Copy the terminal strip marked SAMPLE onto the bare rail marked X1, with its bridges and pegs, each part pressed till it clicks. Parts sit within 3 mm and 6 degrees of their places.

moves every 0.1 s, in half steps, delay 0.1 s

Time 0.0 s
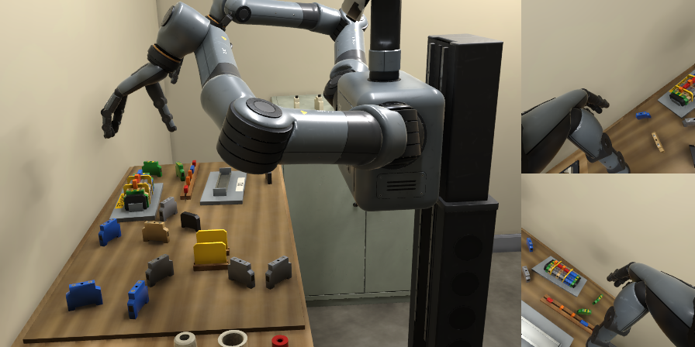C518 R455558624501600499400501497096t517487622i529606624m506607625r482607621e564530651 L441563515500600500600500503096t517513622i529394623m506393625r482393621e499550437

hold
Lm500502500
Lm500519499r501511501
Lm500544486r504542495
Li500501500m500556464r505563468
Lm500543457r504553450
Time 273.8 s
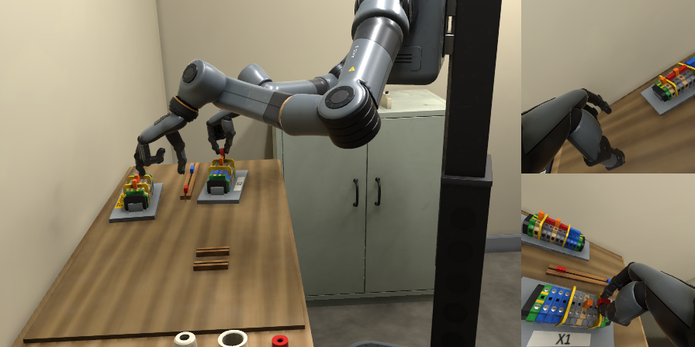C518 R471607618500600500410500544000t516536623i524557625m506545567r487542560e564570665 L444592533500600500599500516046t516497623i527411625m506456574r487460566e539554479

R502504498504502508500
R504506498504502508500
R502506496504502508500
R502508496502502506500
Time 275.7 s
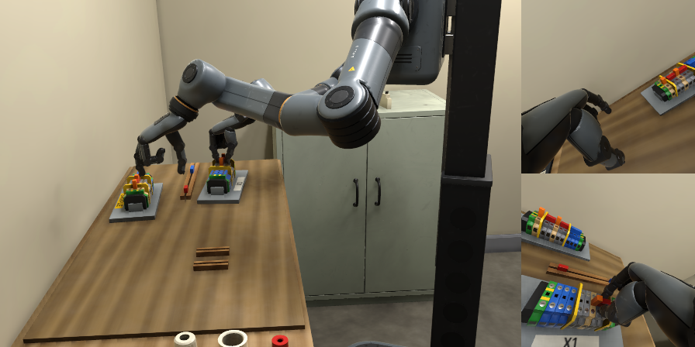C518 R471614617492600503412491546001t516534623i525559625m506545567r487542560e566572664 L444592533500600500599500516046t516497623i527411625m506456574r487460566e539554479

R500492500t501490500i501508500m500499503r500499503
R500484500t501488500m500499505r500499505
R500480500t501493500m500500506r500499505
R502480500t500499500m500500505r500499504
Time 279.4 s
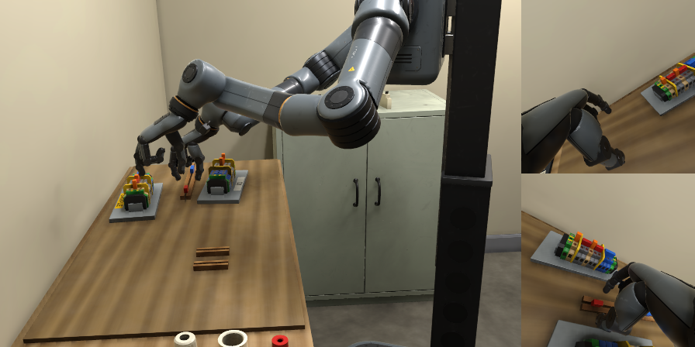C518 R449618596501600500407501536023t517519623i526574625m506544575r487540566e544559642 L444592533500600500599500516046t516497623i527411625m506456574r487460566e539554479

hold
hold
hold
hold
R492516504498496502500t500504500i499494500e496494502
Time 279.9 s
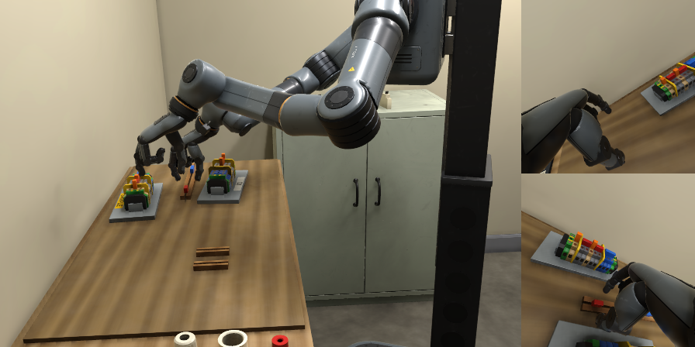C518 R449618596501600500407500536023t517519623i526574625m506544575r487540566e544559642 L444592533500600500599500516046t516497623i527411625m506456574r487460566e539554479

R484532506498494502500e490486502
R488536506498496500500t500504500i499494500e488484502
R496530502t500504500i499494500e490488500
R500516502i499494500
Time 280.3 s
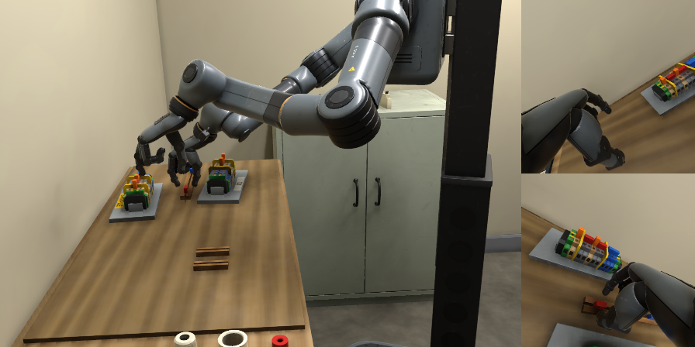C518 R447625596500600499406501533017t517523623i525568625m506544575r487540566e542556642 L444592533500600500599500516046t516497623i527411625m506456574r487460566e539554479

R500504500t500504500i499494500
R500500500t500504500i499494499
Rt500504500i499494499
Rt500504500i499494500
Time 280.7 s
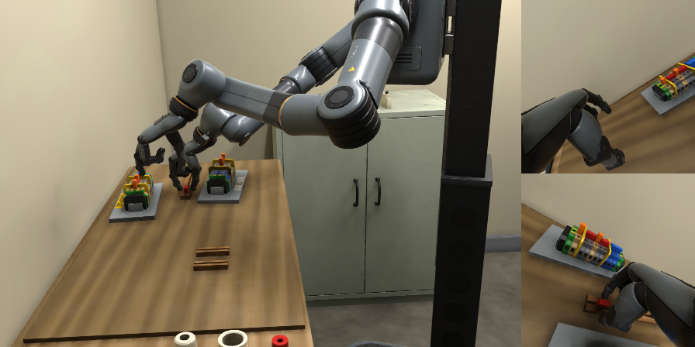C518 R447626596500600499406500533008t517527623i525560625m506544575r487540566e542556642 L444592533500600500599500516046t516497623i527411625m506456574r487460566e539554479

Rt500504500
Rt500504500i499496500
Rt500504500i499494500
Rt500505500i500499500
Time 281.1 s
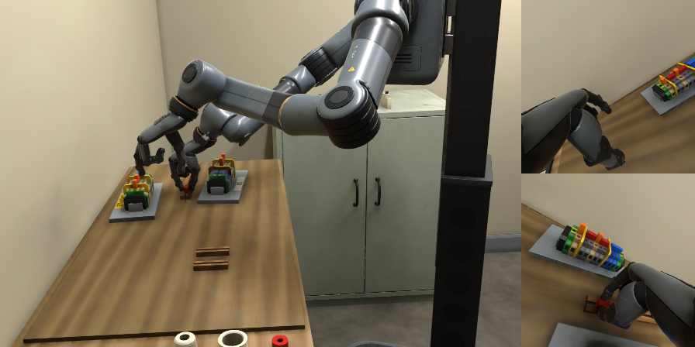C518 R447626596500600499406500533002t517531624i524555625m506544575r487540566e542556642 L444592533500600500599500516046t516497623i527411625m506456574r487460566e539554479

Rt501502500i500497499
Rt501505499i500493497m500500499r500500499
Rt501508497i499489495m500500497r500500497
Rt500505498i499493497
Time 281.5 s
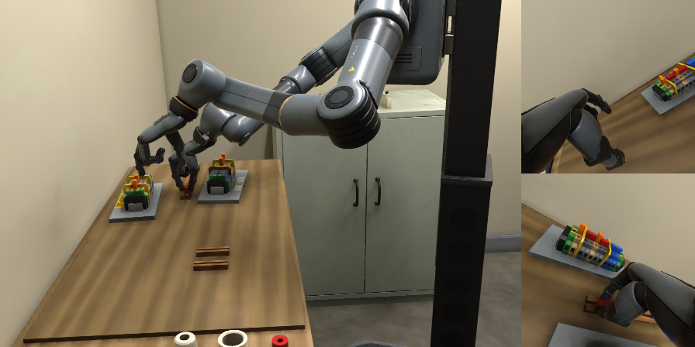C518 R447626596500600499406500533000t517533624i524555625m506544574r487540566e542556642 L444592533500600500599500516046t516497623i527411625m506456574r487460566e539554479

Rt501503499i500495498m500500497r500500497
Rm500500497r500500497
Rm500500497
Rm500500497r500501498
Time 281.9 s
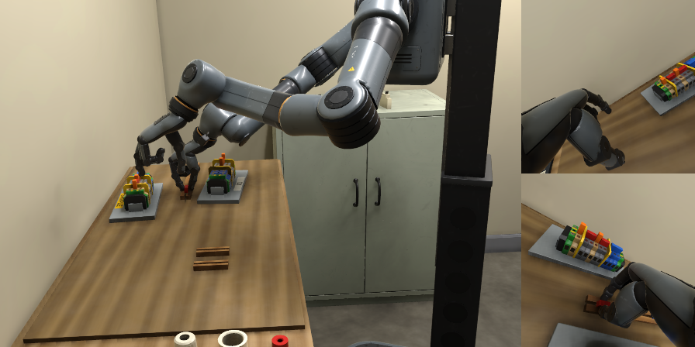C518 R447626596500600499406500533000t517532623i524554625m506544570r487540561e542556642 L444592533500600500599500516046t516497623i527411625m506456574r487460566e539554479

hold
hold
hold
R502480500
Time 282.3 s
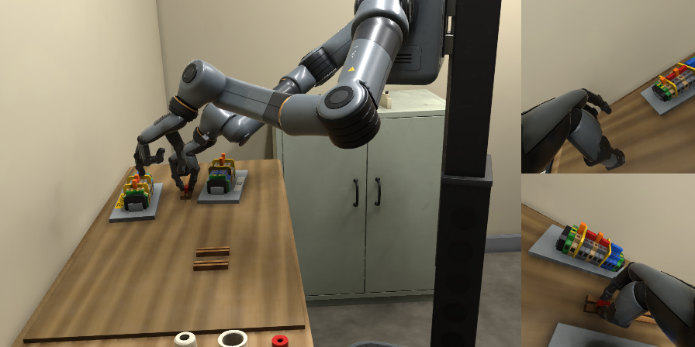C518 R447626596500600499406500533000t517532624i524554625m506544568r487541560e542556642 L444592533500600500599500516046t516497623i527411625m506456574r487460566e539554479

R504456500
R510434504
R520424510500502500500
R540426518500506500500t501505498e507496558
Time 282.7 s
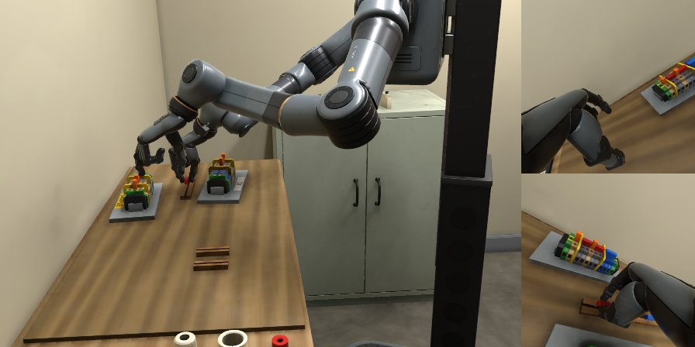C518 R448616597500600499406500533000t517532624i524554625m506544568r487541560e542555649 L444592533500600500599500516046t516497623i527411625m506456574r487460566e539554479

R558436525502510500500t501506498i500494498m500500499r500501499
R574452533502512498500t501507498i500493497m500500498r500501498
R578470535502512498500t501508498i499492497m500500497r500501498 L502500500
R570490531502510498500i499491496r500501498
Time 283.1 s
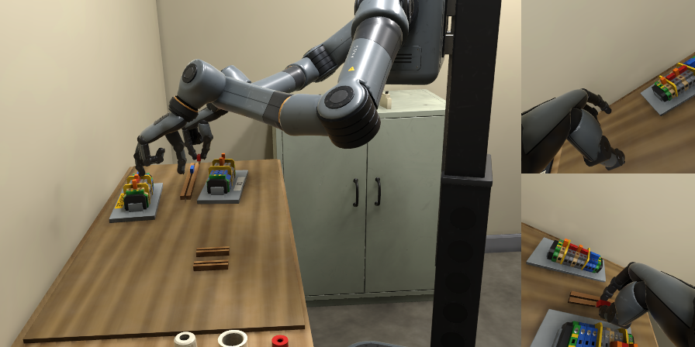C518 R461603603499600499408500540000t516533623i524554625m506544566r487542559e548558662 L444592533500600500599500516046t516497623i527411625m506456574r487460566e539554479

R556506523502508498500t502510497i499490496m500501498r500501498
R532520512500506498500t502509498
R510526504
R500518500t502506499i500493498
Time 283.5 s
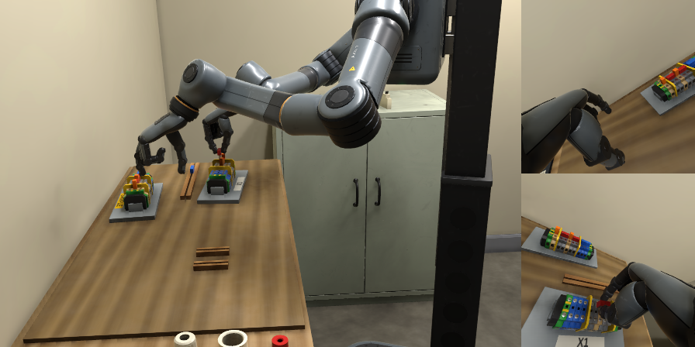C518 R471605607500600500410500544000t516533623i524553625m506545564r486543557e553561666 L444592533500600500599500516046t516497623i527411625m506456574r487460566e539554479

Rt502503500i500496499m500500501r500499501
Rt502503499m500499502r500499502
hold
Rm500499502r500499502
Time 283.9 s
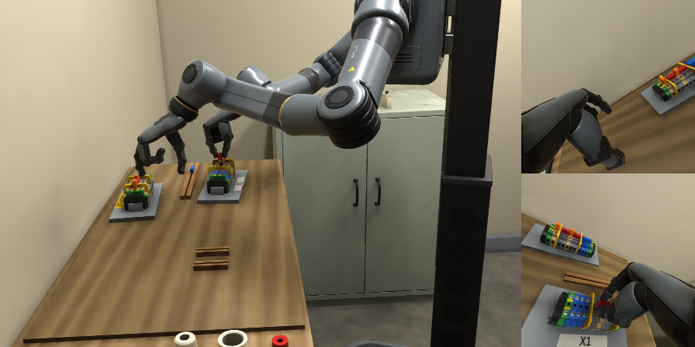C518 R470606607500600500410500544000t516532623i524554625m506544565r487542558e553561666 L444592533500600500599500516046t516497623i527411625m506456574r487460566e539554479

hold
hold
R498506502500498498500
R496512502498496496500
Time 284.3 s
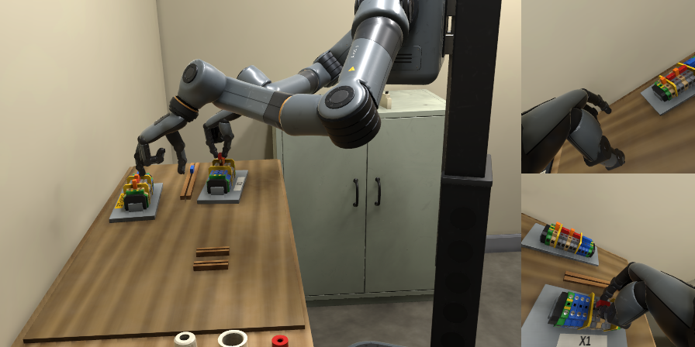C518 R470607607500600500410500544000t517532623i524554625m506544567r487541560e553561666 L444592533500600500599500516046t516497623i527411625m506456574r487460566e539554479

R498516506498498496500
R498514506e500498506
R500514506
R500512502
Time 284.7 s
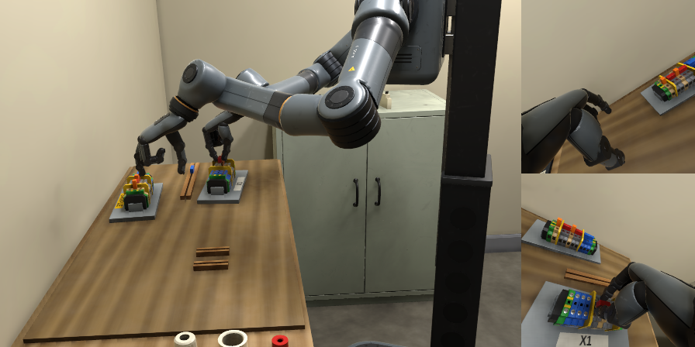C518 R470610608502600499410503543000t517532623i524554625m506544567r487541560e553561666 L444592533500600500599500516046t516497623i527411625m506456574r487460566e539554479

R500512500
R500510500
hold
hold
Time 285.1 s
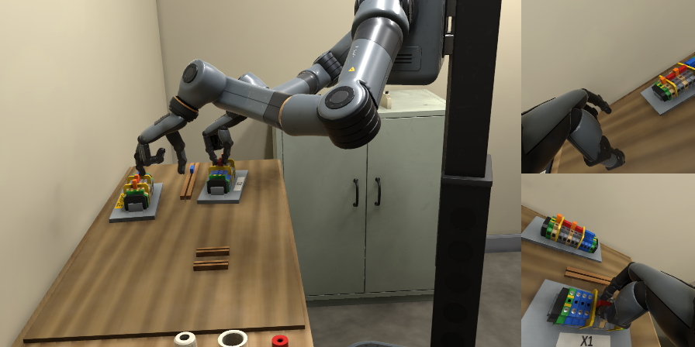C518 R470612608502600499410503543000t517532623i524554625m506544567r487541560e553562666 L444592533500600500599500516046t516497623i527411625m506456574r487460566e539554479

hold
hold
hold
R500504500t501502500i500498499
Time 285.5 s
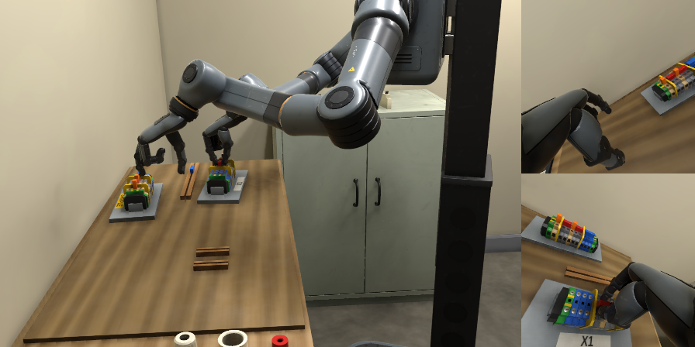C518 R470612608502600499410503543000t517532623i524554625m506544567r487541560e553562666 L444592533500600500599500516046t516497623i527411625m506456574r487460566e539554479

R500506500t501500500i500499500
R502506500t500499500i500501500
Rt500498500i500502500
R500502500t500498500i500502500
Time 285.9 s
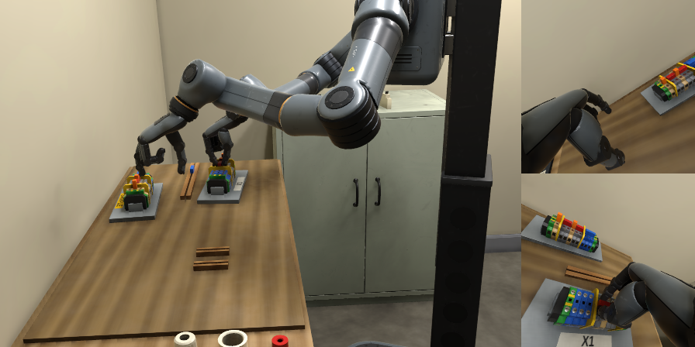C518 R470613608502600499410503543002t517531623i524555625m506544567r487541560e553562666 L444592533500600500599500516046t516497623i527411625m506456574r487460566e539554479

R500500500t500497500i500503500
R500492500t500492500i501511500m500500503r500499503
R500482500t500494500m500500505r500499505
R500476500t500497500m500500506r500499505
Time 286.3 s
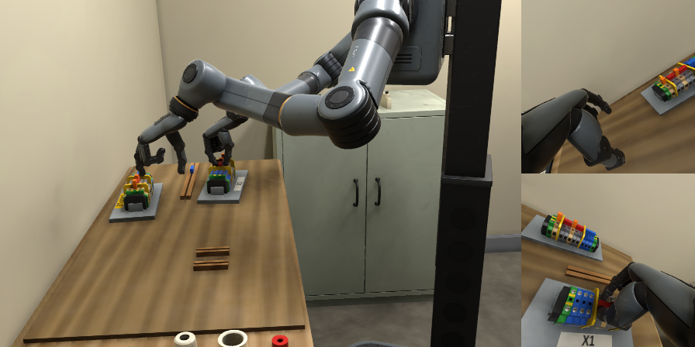C518 R470612608502600499410503543013t517525623i525564625m506544569r487540562e553562666 L444592533500600500599500516046t516497623i527411625m506456574r487460566e539554479

R502476500t500501500m500500505r500500504
R514484498
R526492494m500500502
R532498492r500500501
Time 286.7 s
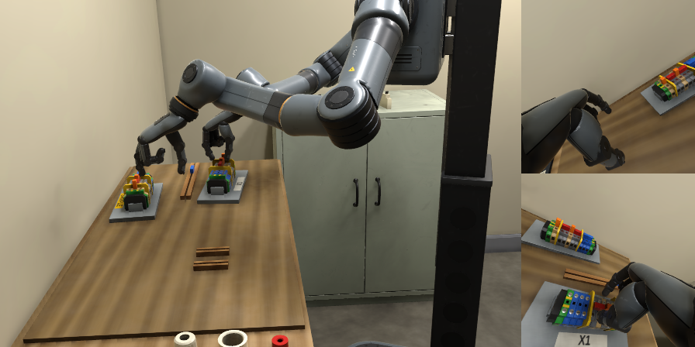C518 R472608608502600499410503543014t517525623i525567625m506544574r487540566e554562667 L444592533500600500599500516046t516497623i527411625m506456574r487460566e539554479

R530500494
R518506496e506500508
R506510498500500498500
R500512500
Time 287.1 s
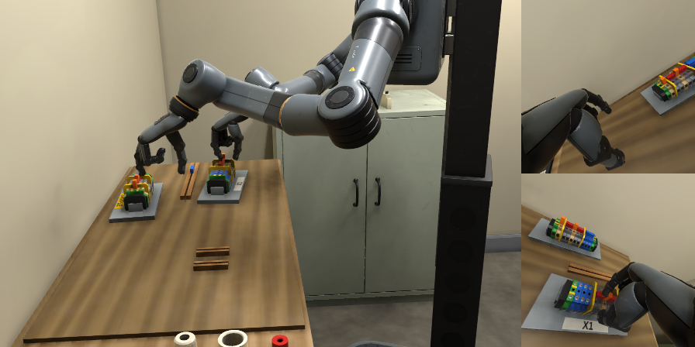C518 R477609607502600499410502543013t517525623i525567625m506544575r487540567e555563668 L444592533500600500599500516046t516497623i527411625m506456574r487460566e539554479

R500512500
R502512500
R504518498i500501500
R506522498
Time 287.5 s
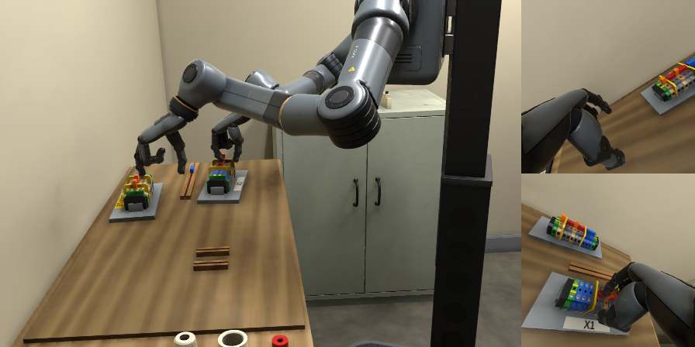C518 R477610606502600499410502543013t517525623i525566625m506544575r487540567e556563668 L444592533499600500599500516046t516497623i527411625m506456574r487460566e539554479

R506526498
hold
R504526500i500502501
hold
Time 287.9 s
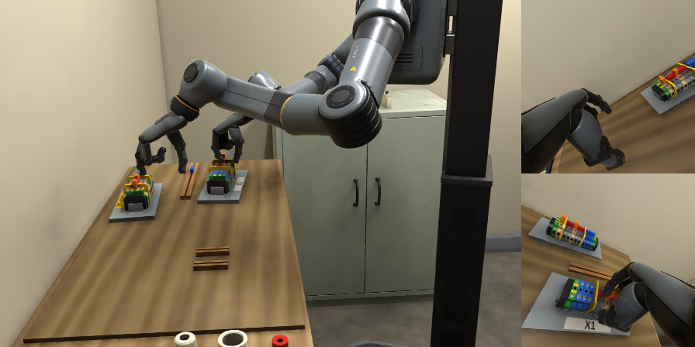C518 R477610606500600499410501543013t517525623i525566624m506544575r487540567e556563668 L445592533499600500599501516046t516497623i527411625m506456574r487460566e539554479

hold
R506524498
R506522498t500496500i501507501
R506514498t500493500i501511501
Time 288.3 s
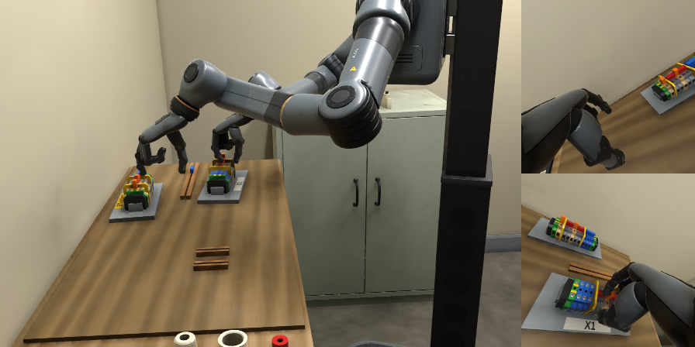C518 R477610606500600499410501543014t517525623i525567624m506544575r487540567e556563668 L445592533499600500599501516046t516497623i527411625m506456574r487460566e539554479

R502500500i501512501
R494476508500498496500i501511501
R480454520
R462452542500496500500i500499500
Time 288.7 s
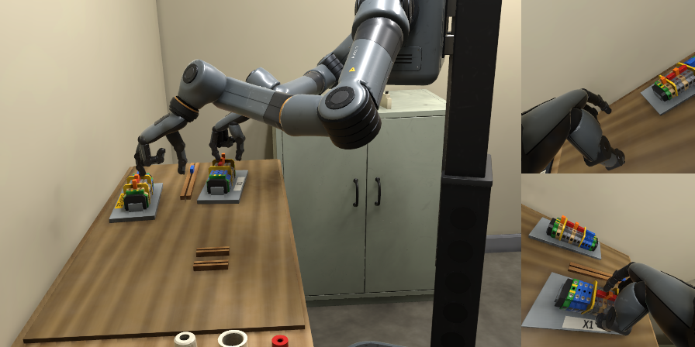C518 R474604609502600499409502542026t517519623i527580625m506544575r487540567e555562669 L444592533500600500599500517046t516497623i527411625m506456574r487460566e539554479

R447468563500494500500i499495500e488468530
R437488577500494500500e490468532 L500500502
R431504579500494502500e492474524
R431520577500494502500e494480516
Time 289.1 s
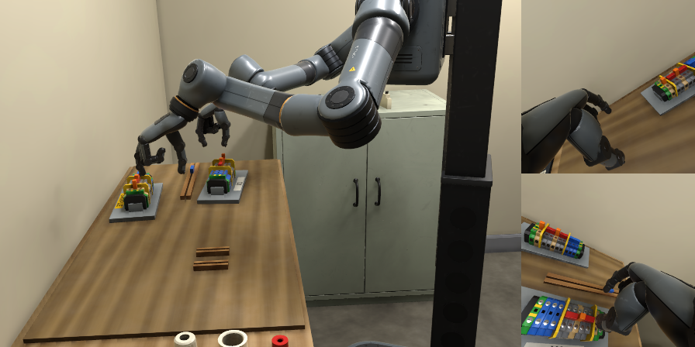C518 R463602623502600499408502538024t517518623i526575625m506544575r487540567e553556675 L444592533500600500599500516046t516497623i527411625m506456574r487460566e539554479

R435530571500496502500e494486508 L500500500
R445548561500496502500e494494498
R457562548500496502500 L502500498
R474560530
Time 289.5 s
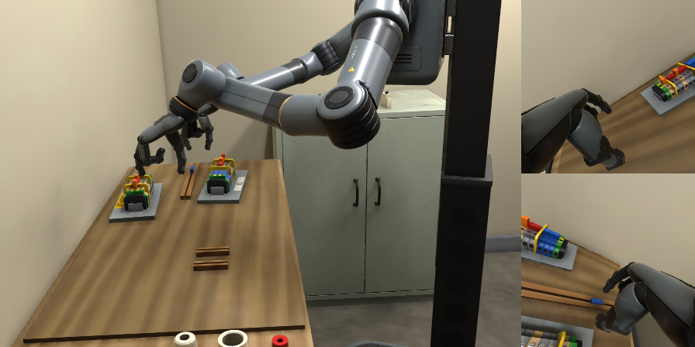C518 R450612636502600499406502535024t517518623i526575625m506544575r487540567e552554675 L444592533500600500599500516046t516497623i527411625m506456574r487460566e539554479

R488550512
R496528502
hold
R502502500
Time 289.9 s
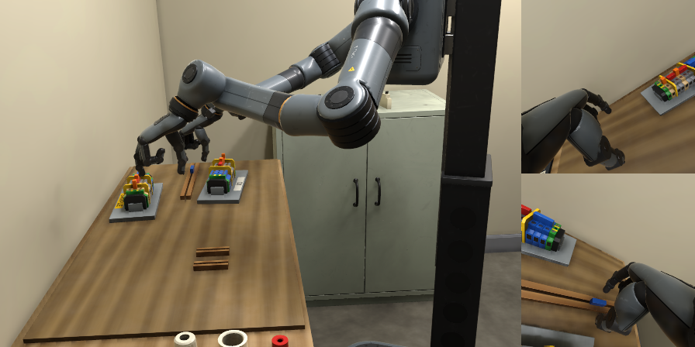C518 R449618638501600499406501535024t517518623i526575625m506544575r487540567e551556672 L444592533500600500599500516046t516497623i527411625m506456574r487460566e539554479

hold
hold
hold
R490516506500500502500t500504500i499494500
R480530512500502502500
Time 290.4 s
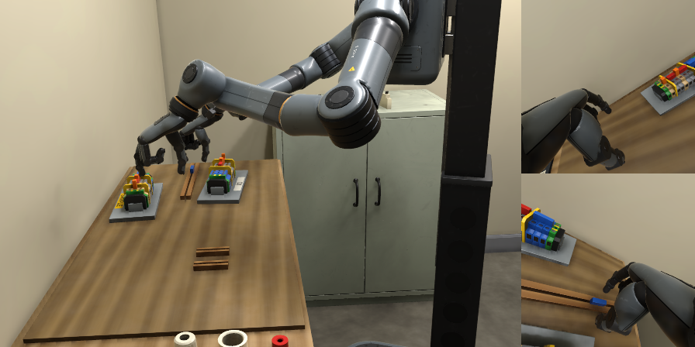C518 R449619638501600499406501535024t517518623i526574625m506544575r487540567e551556672 L444592533500600500599500516046t516497623i527411625m506456574r487460566e539554479

R484536508t500504500i499494500
R494532502t500504500i499494500
R500520500t500504500i499494500
R502506500t500504500i499493499
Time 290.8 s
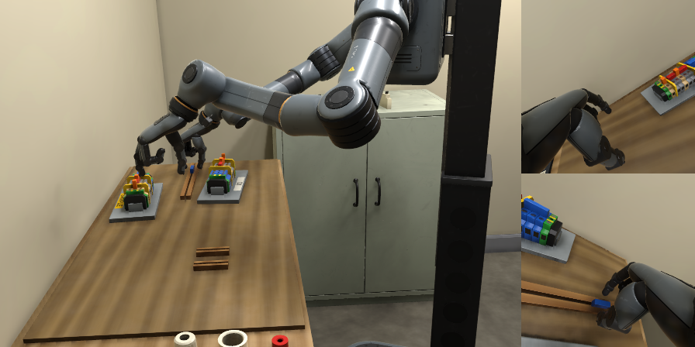C518 R446626639500600499407501536015t517523623i525566625m506544575r487540567e550557668 L444592533500600500599500516046t516497623i527411625m506456574r487460566e539554479

Rt500504500i499493499
Rt500504500i499494500
Rt500504500
Rt500504500i500495500
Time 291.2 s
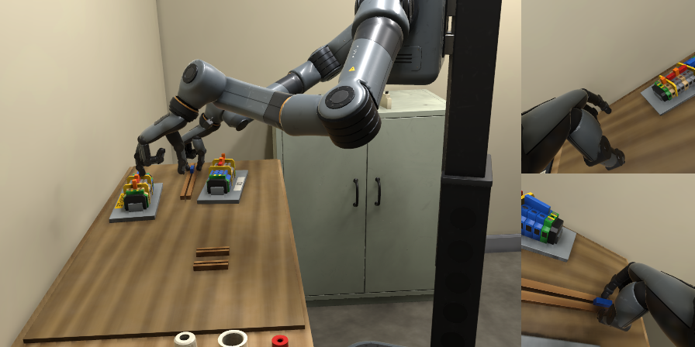C518 R446626639500600499407500536007t517528624i525559625m506544575r487540567e550558668 L444592533500600500599500516046t516497623i527411625m506456574r487460566e539554479

Rt500505500i499494500
Rt500505500i500499500
Rt500505500
Rt500503500
